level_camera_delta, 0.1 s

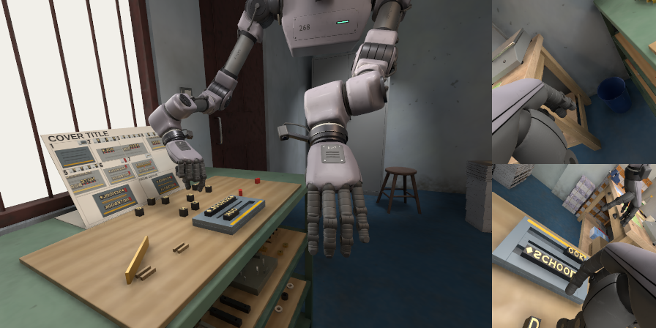R -166 198 654, -3 100 -6, 76 -1 -65, 16, tips 15 25 124, 22 69 126, 5 43 74, -11 40 66, -27 38 59. L 110 187 352, 0 100 0, 25 0 97, 96, tips 15 12 123, 26 -105 124, 5 -106 125, -16 -106 122, -40 -102 103. Base. Camera 292, -1 21 98, 100 5 0

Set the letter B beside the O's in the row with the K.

R451501532503499498501t500500500i500500500m500500500r500500499l500500500 L501500500500500500500 B500500500
